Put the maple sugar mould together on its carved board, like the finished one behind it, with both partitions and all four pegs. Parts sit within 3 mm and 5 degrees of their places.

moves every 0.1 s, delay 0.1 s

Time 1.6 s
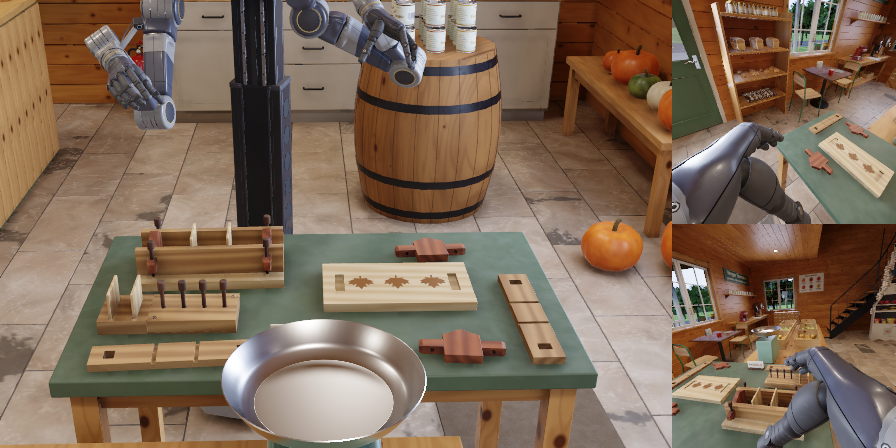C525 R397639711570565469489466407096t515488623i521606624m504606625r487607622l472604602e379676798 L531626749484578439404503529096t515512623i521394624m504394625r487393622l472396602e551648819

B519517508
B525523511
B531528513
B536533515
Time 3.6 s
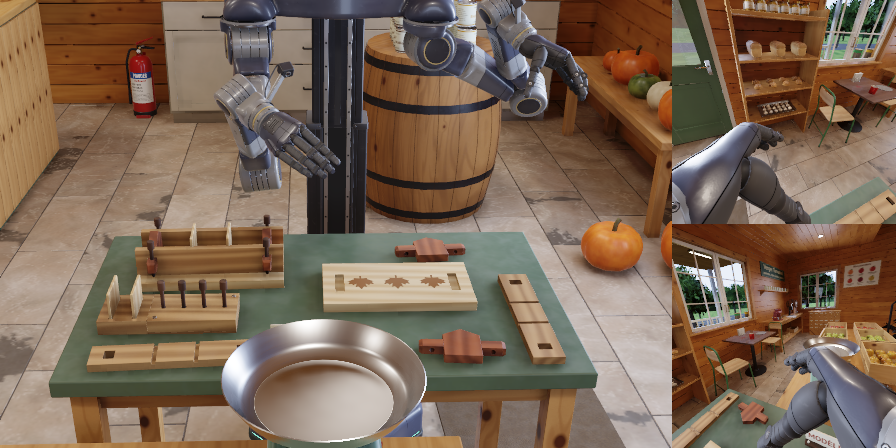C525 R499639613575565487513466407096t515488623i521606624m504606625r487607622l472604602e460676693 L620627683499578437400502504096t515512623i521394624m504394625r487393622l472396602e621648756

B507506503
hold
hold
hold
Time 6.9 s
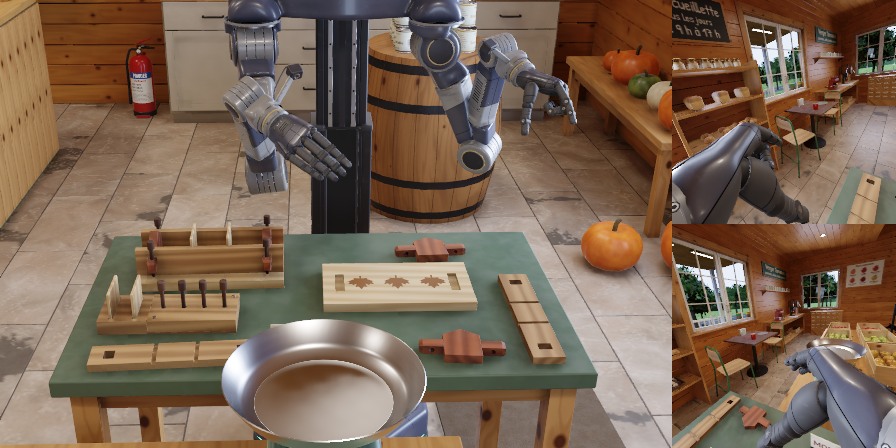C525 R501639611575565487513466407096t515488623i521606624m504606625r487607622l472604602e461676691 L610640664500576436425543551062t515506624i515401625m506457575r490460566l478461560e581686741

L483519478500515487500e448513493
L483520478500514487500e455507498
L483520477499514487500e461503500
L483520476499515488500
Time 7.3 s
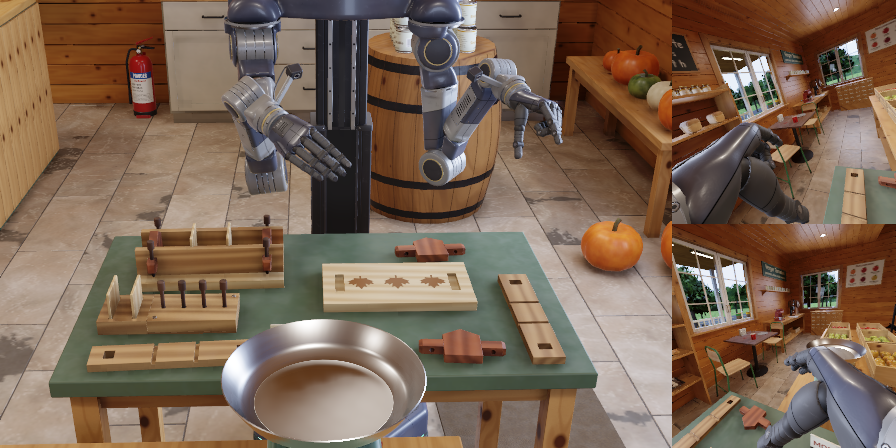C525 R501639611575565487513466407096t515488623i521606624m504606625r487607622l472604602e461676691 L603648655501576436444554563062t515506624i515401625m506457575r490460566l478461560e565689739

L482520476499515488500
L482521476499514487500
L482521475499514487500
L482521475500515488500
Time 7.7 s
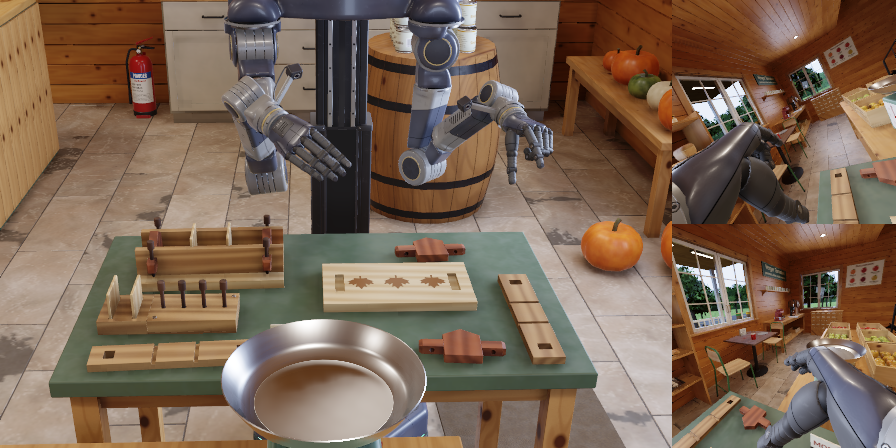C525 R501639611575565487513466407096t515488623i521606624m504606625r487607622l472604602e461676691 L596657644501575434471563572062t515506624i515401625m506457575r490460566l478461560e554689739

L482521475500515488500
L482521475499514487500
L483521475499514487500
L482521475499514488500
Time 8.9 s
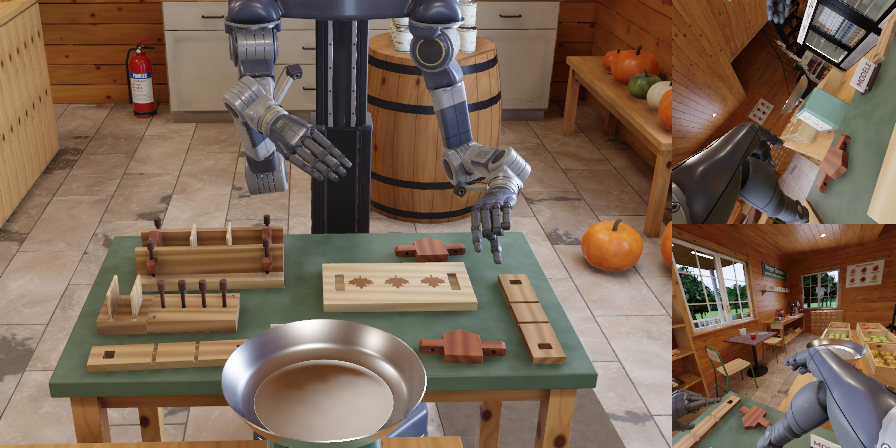C525 R501639611575565487513466407096t515488623i521606624m504606625r487607622l472604602e461676691 L572687609499574433557555561062t515506624i515401625m506457575r490460566l478461560e585684729

L486516481499515488500e528484475
L487516482499514488500
L487515483499514488500
L488514484499515488500
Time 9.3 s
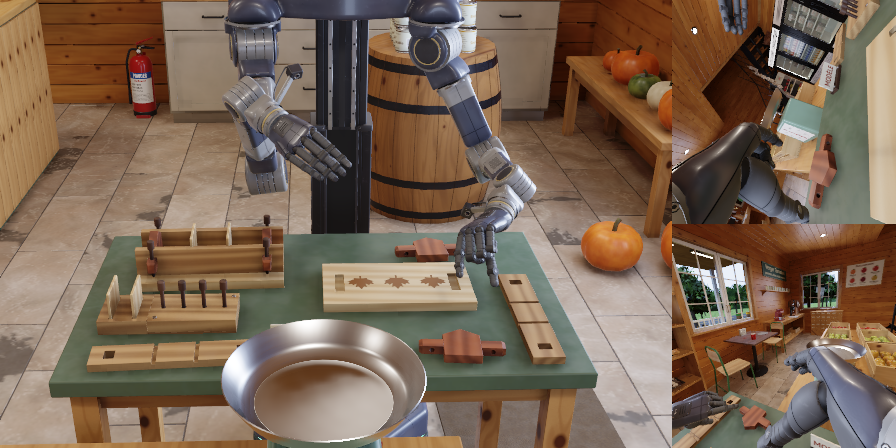C525 R501639611575565487513466407096t515488623i521606624m504606625r487607622l472604602e461676691 L566694600498574433578543545062t515506624i515401625m506457575r490460566l478461560e595678718

L489513486499515488500
L490512487499514487500
L491512489500514487500
L493510490500514488500
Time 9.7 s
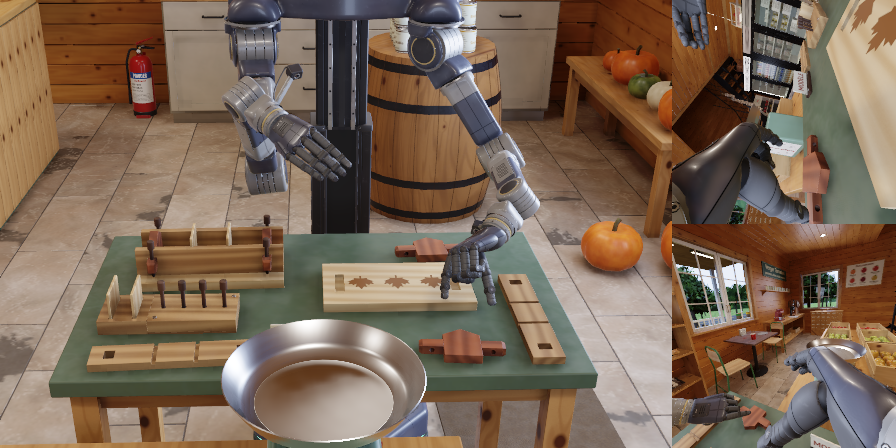C525 R501639611575565487513466407096t515488623i521606624m504606625r487607622l472604602e461676691 L562700594497574433592529528062t515506624i515401625m506457575r490460566l478461560e597673709

L494509492499514488500
L495507494499514488500
L496506496500513489500
L498504498500511491500
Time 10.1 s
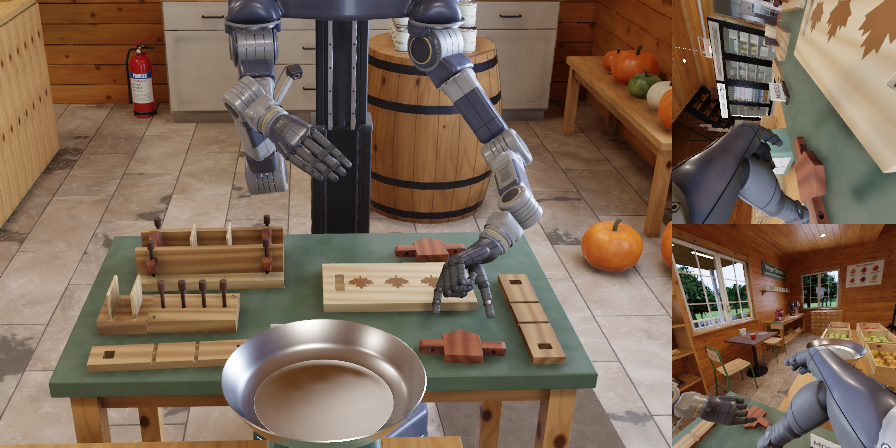C525 R501639611575565487513466407096t515488623i521606624m504606625r487607622l472604602e461676691 L560704590496574433599511507062t515506624i515401625m506457575r490460566l478461560e598667699

L499502499500508493500
L499501500500504496500
hold
hold
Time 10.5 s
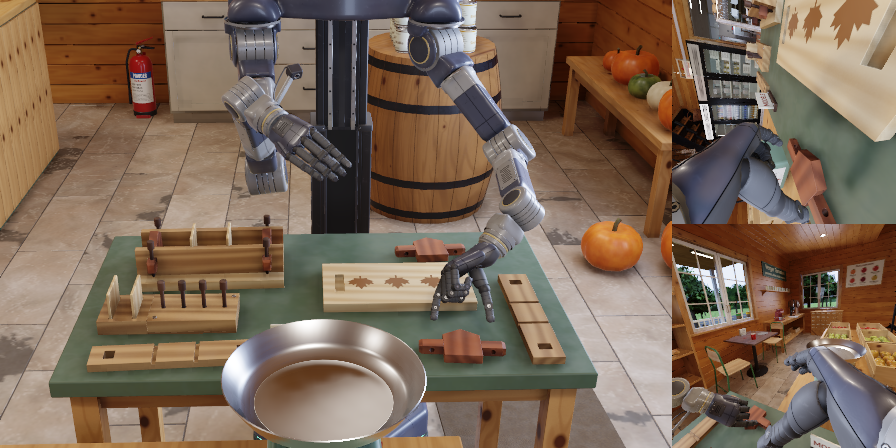C525 R501639611575565487513466407096t515488623i521606624m504606625r487607622l472604602e461676691 L559706588496574433600501495062t515506624i515401625m506457575r490460566l478461560e597663694

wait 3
L499498502
hold
L499499502
hold
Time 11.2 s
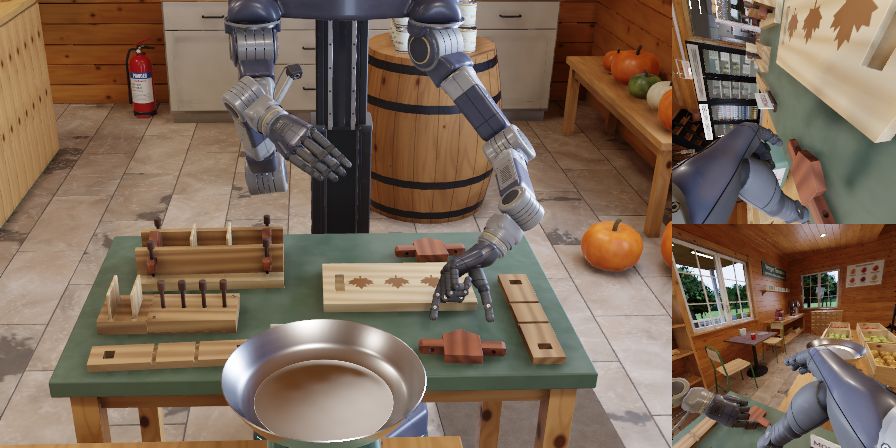C525 R501639611575565487513466407096t515488623i521606624m504606625r487607622l472604602e461676691 L559706589496574433600501495062t515506624i515401625m506457575r490460566l478461560e598663694

hold
L499505499500501499500
L500512497
L500516495e494498492
L500517495e493498492
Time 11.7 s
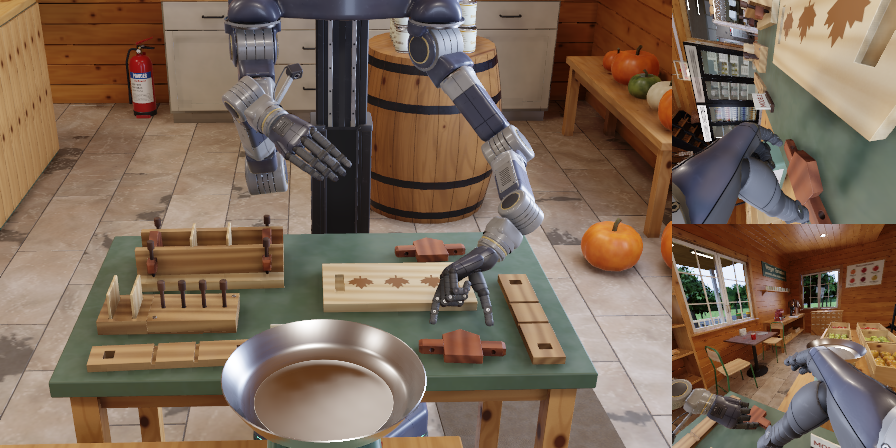C525 R501639611575565487513466407096t515488623i521606624m504606625r487607622l472604602e461676691 L559709588496575434600500494062t515506624i515401625m506457575r490460566l478461560e596663693

L500514496
L499511498
L499506499
hold
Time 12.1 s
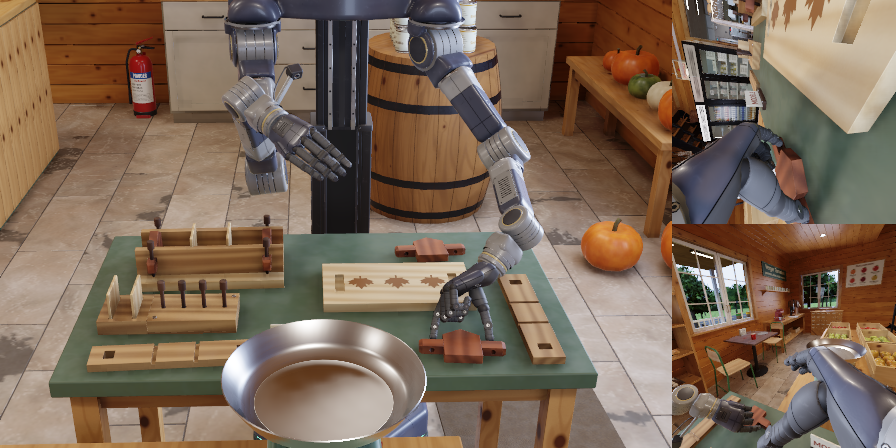C525 R501639611575565487513466407096t515488623i521606624m504606625r487607622l472604602e461676691 L559715586496575434600500494062t515506624i515401625m506457575r490460566l478461560e594663690

L500499501
hold
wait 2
Lt500491500i500509500
Lt500488500i500513500
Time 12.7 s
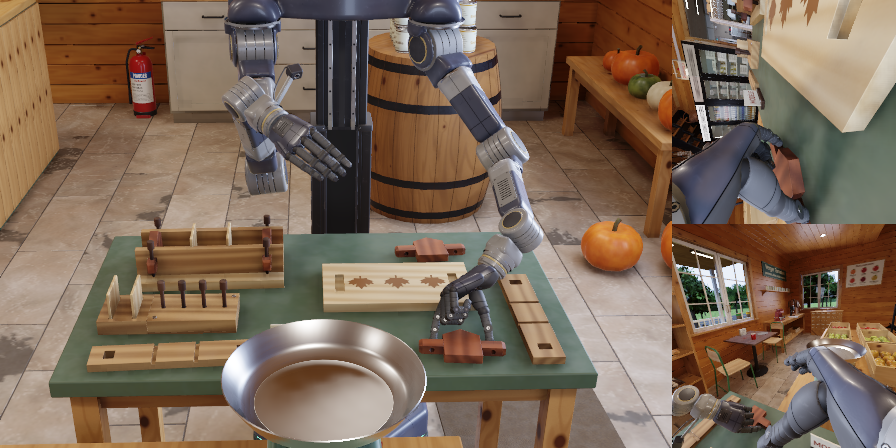C525 R501639611575565487513466407096t515488623i521606624m504606625r487607622l472604602e461676691 L560716585496575434600500494058t515503625i515404626m506457575r490460566l478461560e593663690

Lt500489500i500512500
Lt500489500i500511500
Lt500497500i500504500m500500499
Lt500487500i500514500m500500497r500500498l501500498
Lt501476498i502523498r500500497
Lt501473497i502526497m500500497r500500497l501500497
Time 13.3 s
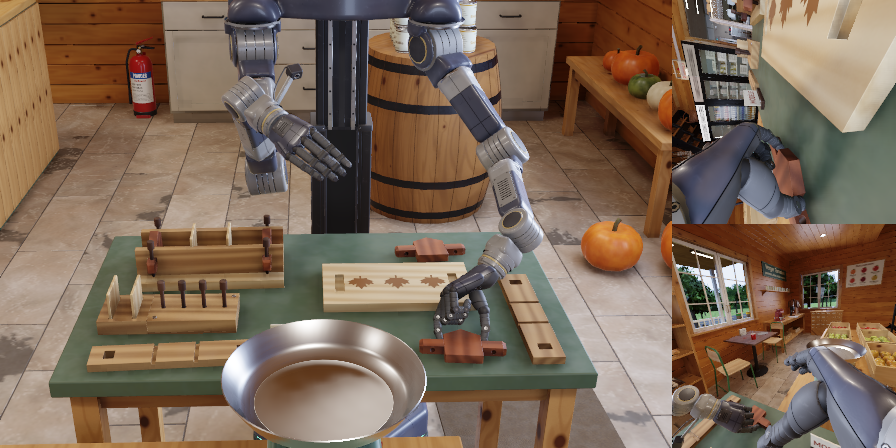C525 R501639611575565487513466407096t515488623i521606624m504606625r487607622l472604602e461676691 L559716585496575434600500494044t515495625i515414625m506457573r490460566l479461559e593663690

Lt501472497i502527496m500500497r500500497
Lm500500497r500500497l500500497
Lm500500497r500500497
Lm500500497r500500497l500499498
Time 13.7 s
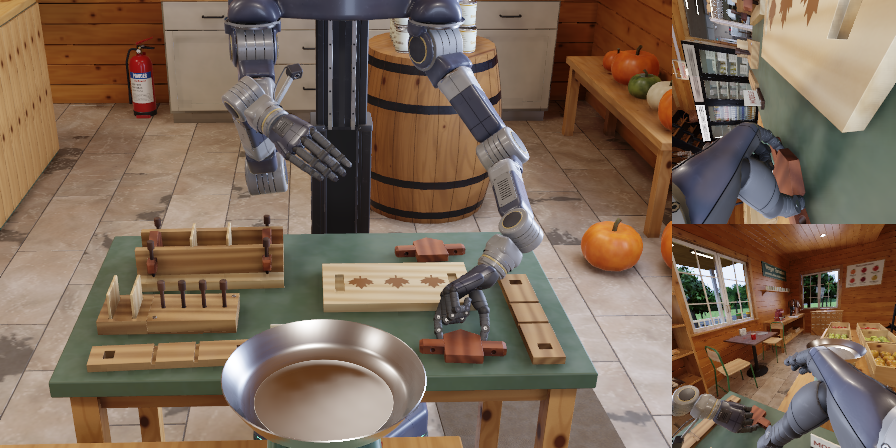C525 R501639611575565487513466407096t515488623i521606624m504606625r487607622l472604602e461676691 L559716585496575434600500494043t515494625i515415625m506457569r490460562l479461556e593663690

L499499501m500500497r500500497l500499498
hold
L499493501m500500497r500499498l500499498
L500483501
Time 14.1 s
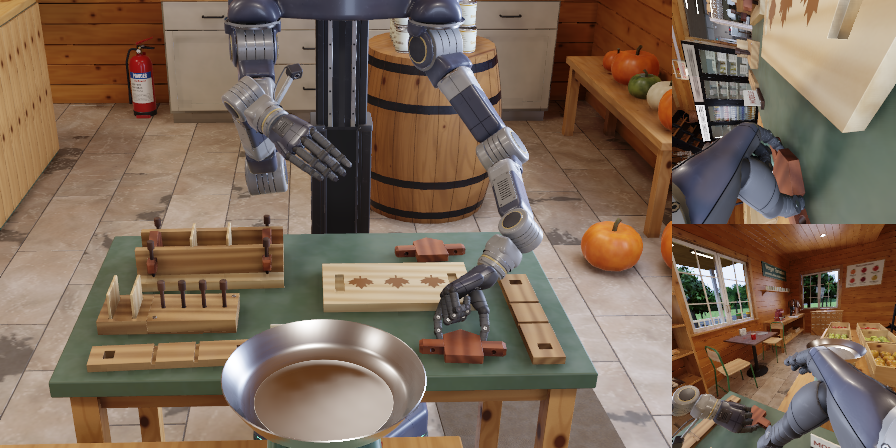C525 R501639611575565487513466407096t515488623i521606624m504606625r487607622l472604602e461676691 L559716585496575434600500494043t515494625i515415625m506457566r491460558l479460553e593663690

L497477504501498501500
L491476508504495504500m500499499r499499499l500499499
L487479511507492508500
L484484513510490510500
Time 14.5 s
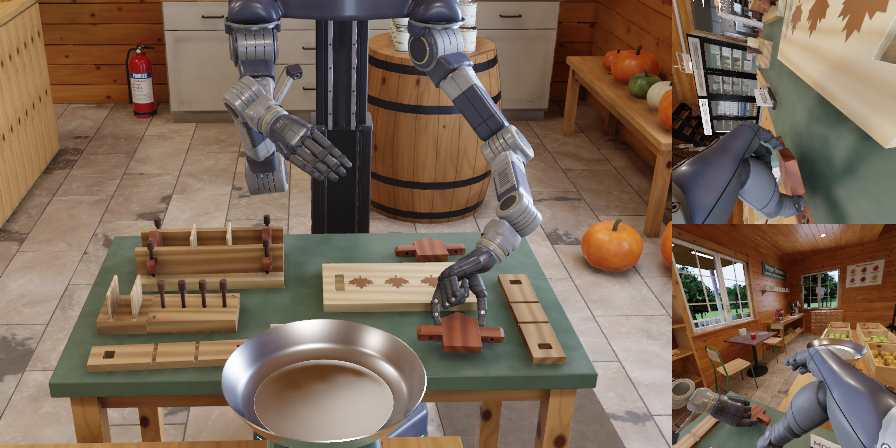C525 R501639611575565487513466407096t515488623i521606624m504606625r487607622l472604602e461676691 L556706588496578438600506501043t515494625i515415625m506456563r490459557l478458551e597663693

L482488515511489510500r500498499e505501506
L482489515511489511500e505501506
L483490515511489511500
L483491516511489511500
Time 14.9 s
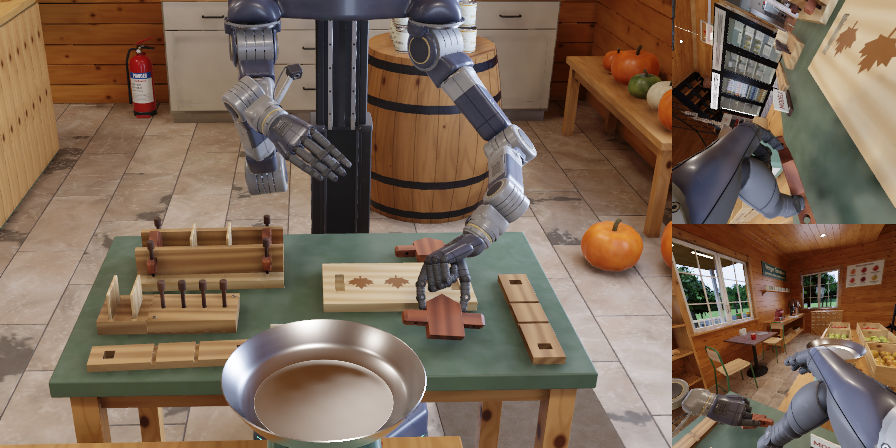C525 R501639611575565487513466407096t515488623i521606624m504606625r487607622l472604602e461676691 L549702594492587451596520520043t515494625i515415625m506456563r490457556l478458551e599664696

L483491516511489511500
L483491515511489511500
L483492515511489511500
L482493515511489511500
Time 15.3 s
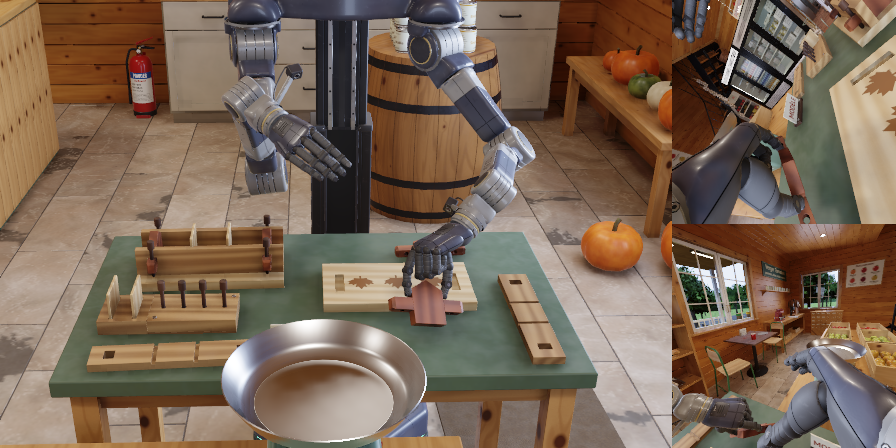C525 R501639611575565487513466407096t515488623i521606624m504606625r487607622l472604602e461676691 L542699600485591462588529537043t515494625i515415625m506456563r490457556l478458551e599666699

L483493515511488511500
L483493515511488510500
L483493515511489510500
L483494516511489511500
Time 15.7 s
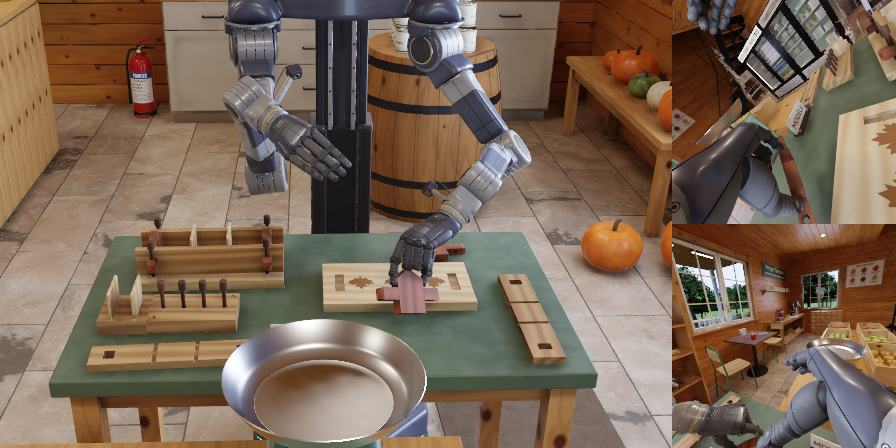C525 R501639611575565487513466407096t515488623i521606624m504606625r487607622l472604602e461676691 L534696608475594476573535559043t515494625i515415625m506456563r490457556l478458551e597670704

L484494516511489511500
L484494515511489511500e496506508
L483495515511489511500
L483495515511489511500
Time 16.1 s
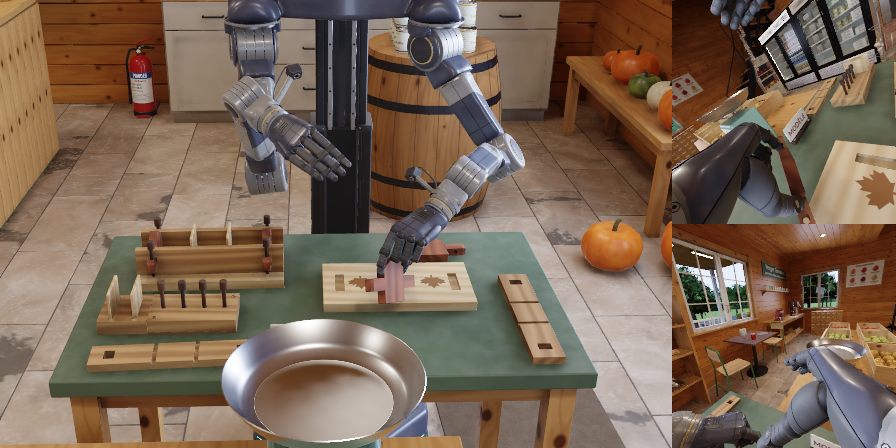C525 R501639611575565487513466407096t515488623i521606624m504606625r487607622l472604602e461676691 L526694614462592486555534576043t515494625i515415625m506456563r490457556l478458551e595673708

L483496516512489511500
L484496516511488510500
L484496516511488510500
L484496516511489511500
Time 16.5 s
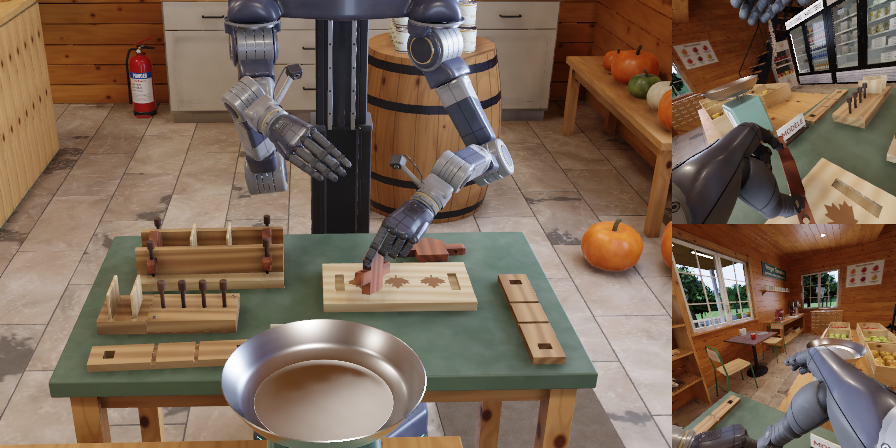C525 R501639611575565487513466407096t515488623i521606624m504606625r487607622l472604602e461676691 L519692621450586494535527589043t515494625i515415625m506456563r490457556l478458551e589679713

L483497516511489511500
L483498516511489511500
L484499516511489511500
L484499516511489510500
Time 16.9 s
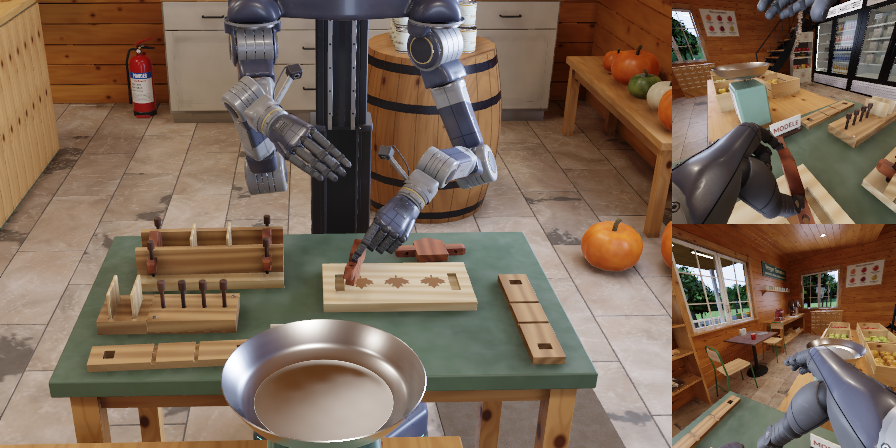C525 R501639611575565487513466407096t515488623i521606624m504606625r487607622l472604602e461676691 L512691627438579497518517597043t515494624i515415625m506456563r490457556l478458551e584683718

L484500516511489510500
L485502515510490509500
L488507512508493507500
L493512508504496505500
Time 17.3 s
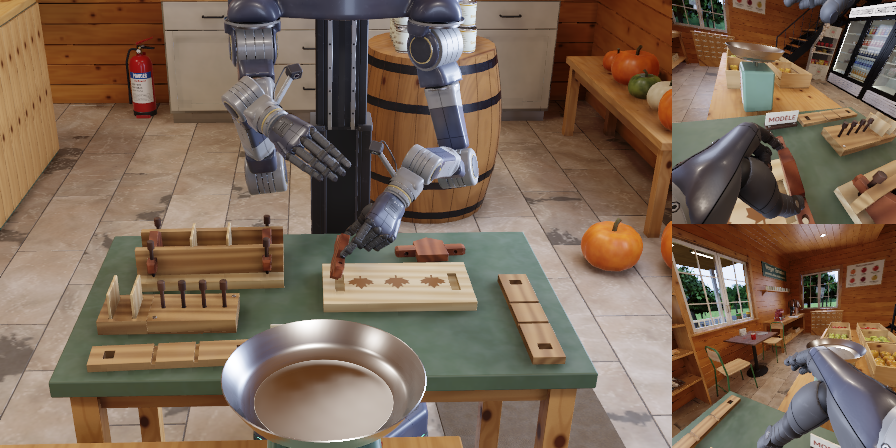C525 R501639611575565487513466407096t515488623i521606624m504606625r487607622l472604602e461676691 L505692633428569499501503600043t515494624i515415625m506456563r490457556l478458551e575687726

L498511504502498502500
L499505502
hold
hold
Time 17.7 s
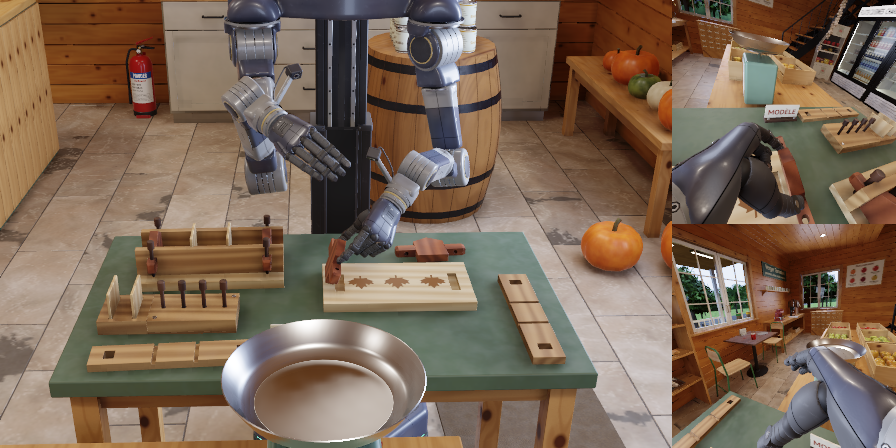C525 R501639611575565487513466407096t515488623i521606624m504606625r487607622l472604602e461676691 L503696635426567499498500600043t515494624i514415625m506456563r490457556l478458551e570688730

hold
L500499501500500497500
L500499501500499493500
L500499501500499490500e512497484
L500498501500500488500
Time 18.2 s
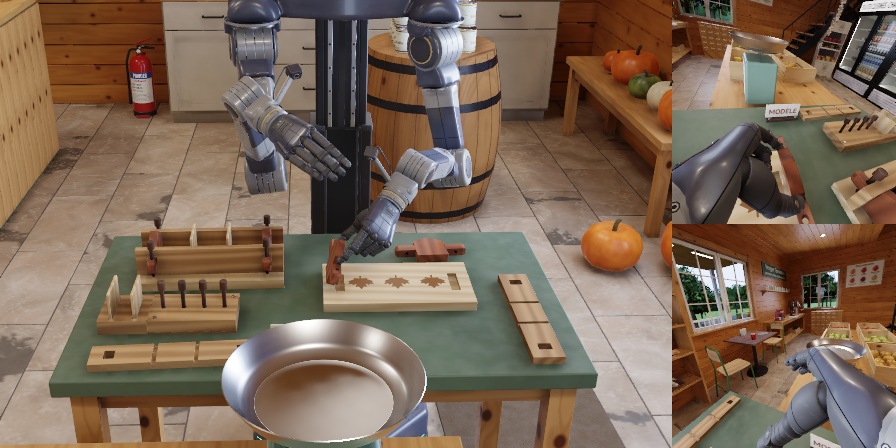C525 R501639611575565487513466407096t515488623i521606624m504606625r487607622l472604602e461676691 L504696635429571498498500600043t515494624i515415625m506456563r490457556l478458551e572688728

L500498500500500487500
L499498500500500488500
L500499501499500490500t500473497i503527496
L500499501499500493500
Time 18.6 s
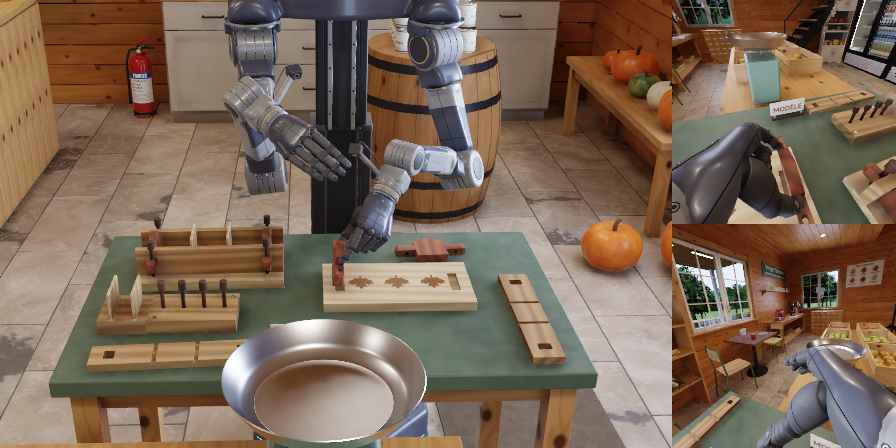C525 R501639611575565487513466407096t515488623i521606624m504606625r487607622l472604602e461676691 L504696634443582498498500600043t515494624i515415625m506456563r490457556l478458551e576685719

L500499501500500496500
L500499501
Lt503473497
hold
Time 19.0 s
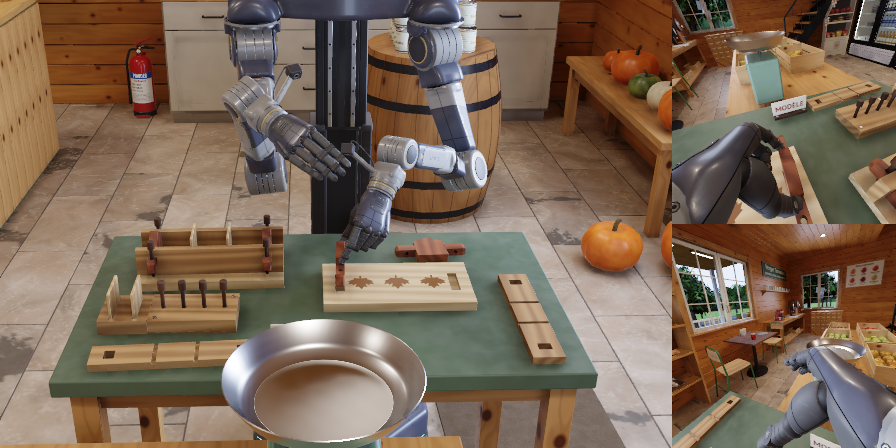C525 R501639611575565487513466407096t515488623i521606624m504606625r487607622l472604602e461676691 L504696634449586498497501600043t513493624i515415626m506456563r490457556l478458551e577685716

hold
L499502501501498500500
L499504501502496499500
L499504502
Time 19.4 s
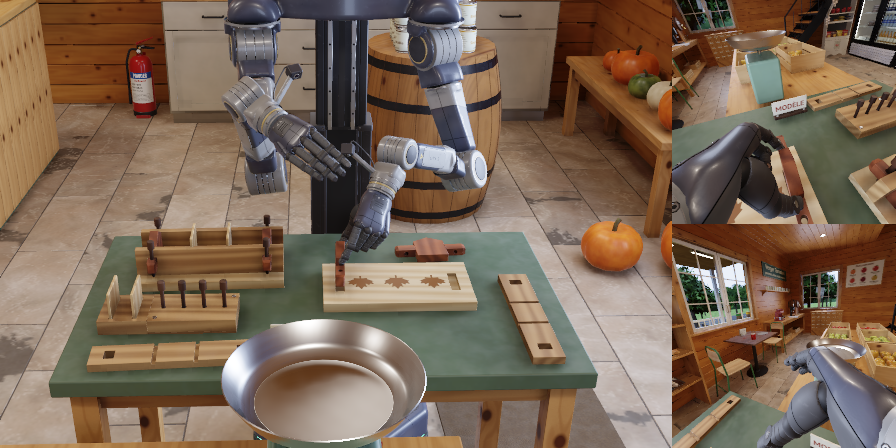C525 R501639611575565487513466407096t515488623i521606624m504606625r487607622l472604602e461676691 L504696634449586498496500600043t513493624i515415626m506456563r490457556l478458551e577685716

L500503501
L500504501
L500504501t504472497
L500505501
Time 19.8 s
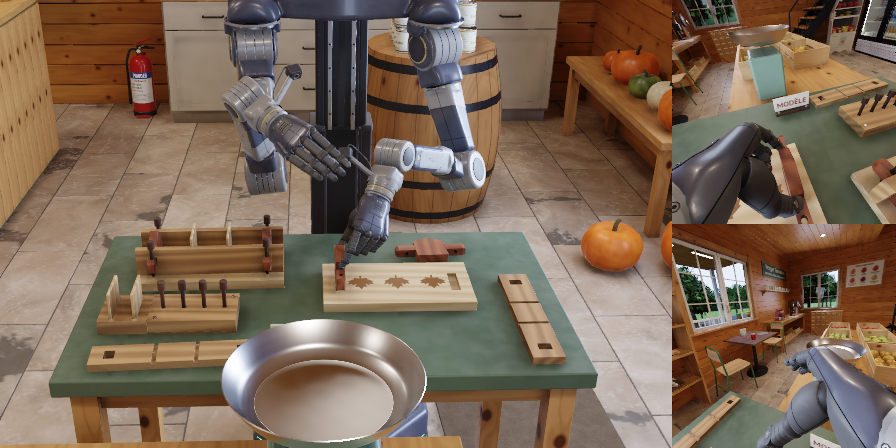C525 R501639611575565487513466407096t515488623i521606624m504606625r487607622l472604602e461676691 L504698634450587498494499600043t513493624i515415626m506456563r490457556l478458551e576685717

L500505501
hold
hold
L500500501
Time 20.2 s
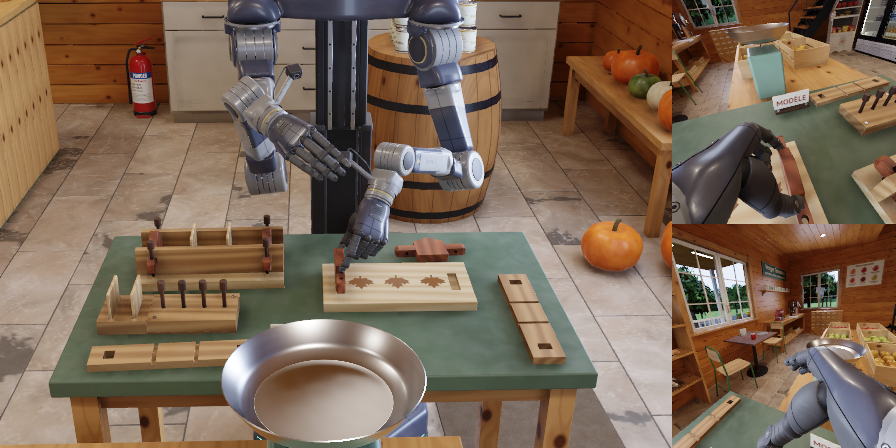C525 R501639611575565487513466407096t515488623i521606624m504606625r487607622l472604602e461676691 L504700634450587498494499600043t515494625i516415626m506456563r490457556l478458551e575685718

hold
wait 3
Le490503506
Le482505510
Le483505510
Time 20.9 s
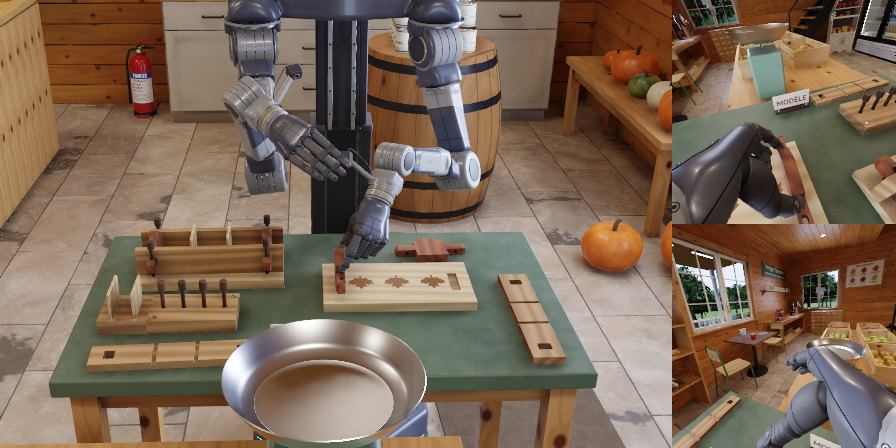C525 R501639611575565487513466407096t515488623i521606624m504606625r487607622l472604602e461676691 L504700634450587498494499600043t515494625i516415626m506456563r490457556l478458551e571687721

Le486504507
Le487503506
Le489503505
Le490502505
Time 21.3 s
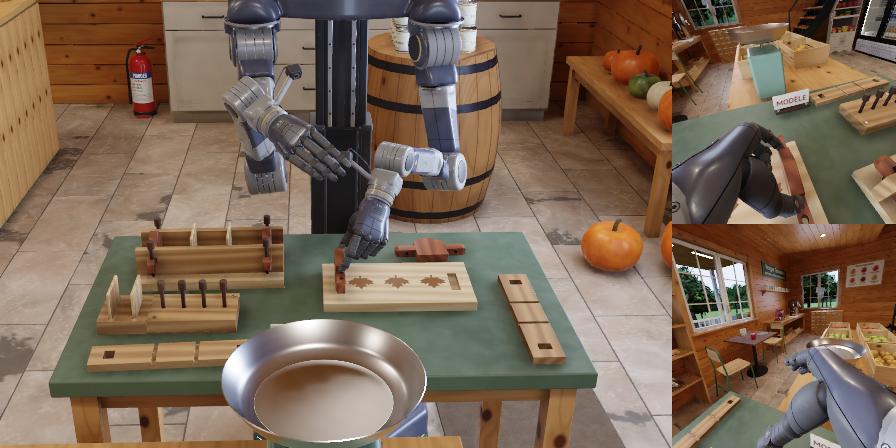C525 R501639611575565487513466407096t515488623i521606624m504606625r487607622l472604602e461676691 L504700634450587498494499600043t515494625i516415626m506456563r490457556l478458551e565688724

Lt502484499i500515499
L500499501t500499500i500501500
Lt500501500i500499500
Lt500502500i500498500
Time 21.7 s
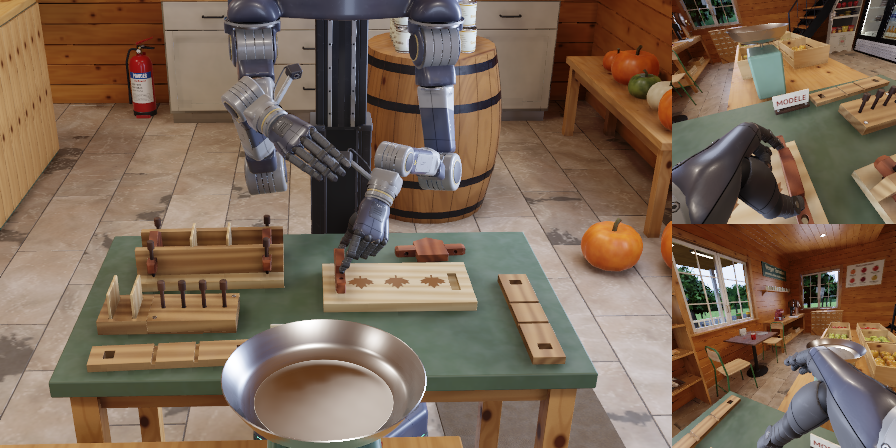C525 R501639611575565487513466407096t515488623i521606624m504606625r487607622l472604602e461676691 L504700634450587498494499600045t514495624i515413625m506456563r490457556l478458551e564688725

L500499501t500503500i500497500
Lt500507500i500492500m500500502r500501502l500501501
L501495501t501510500i500489500m500501506r500502504l501502503
L502486501t501507500i500492500m500500506r500501503l501502506
L504479501m500500506r500501506l500500504
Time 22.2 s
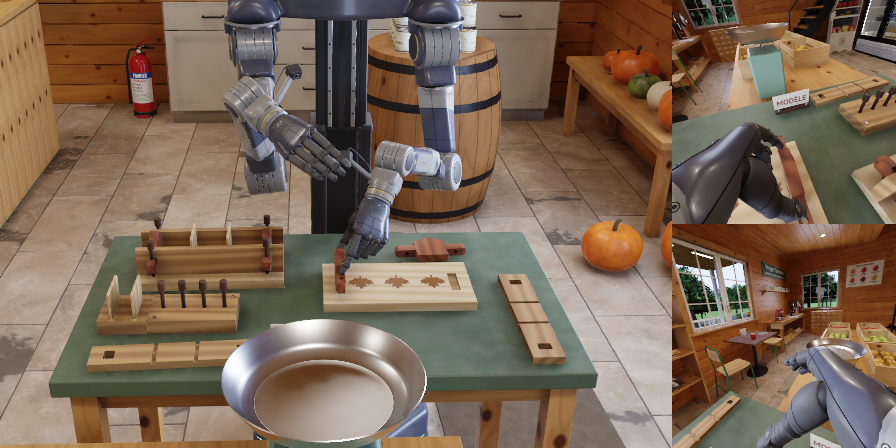C525 R501639611575565487513466407096t515488623i521606624m504606625r487607622l472604602e461676691 L504699634450587498494499600060t515505624i515402625m506456567r490459559l478460553e564688723

L505476501m500500505l500501502
L505476502499501499500m500500504r500501504l500500502
L504480502497504497500r500500502
L504485504495508494500r500500502l500500502
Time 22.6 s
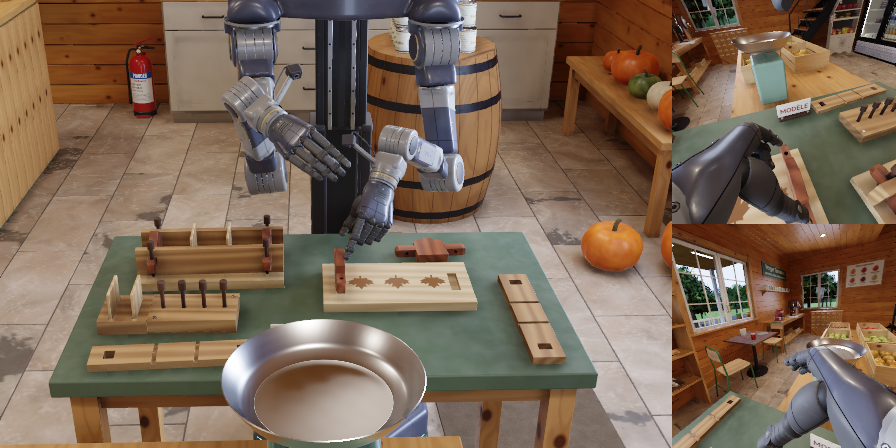C525 R501639611575565487513466407096t515488623i521606624m504606625r487607622l472604602e461676691 L506690634451587497494500600062t515506624i515401625m506456573r490460564l478460557e565687719

L505491507493511492500m500500501
L507495510491512491500
L509498513491513490500l501500501
L511499516491513490500
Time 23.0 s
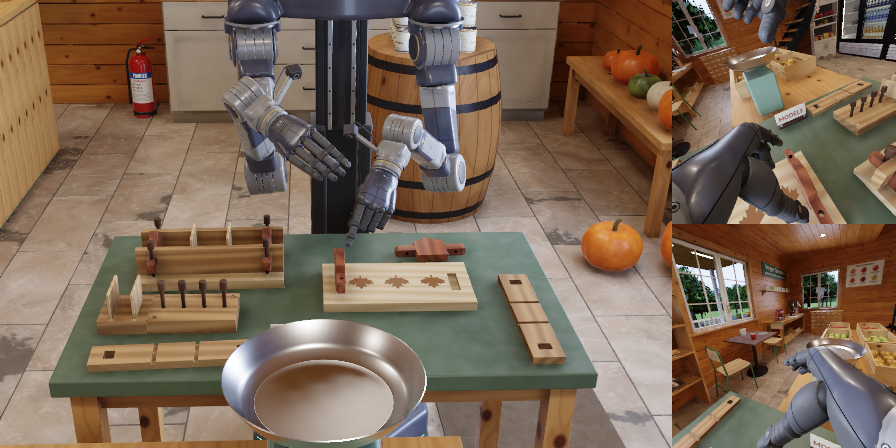C525 R501639611575565487513466407096t515488623i521606624m504606625r487607622l472604602e461676691 L509686637460592495510510599063t515506624i515401625m506456574r490460566l478460559e566687720

L514501518492513490500
L516503520492513490500
L517504522491513490500
L518505524491512490500
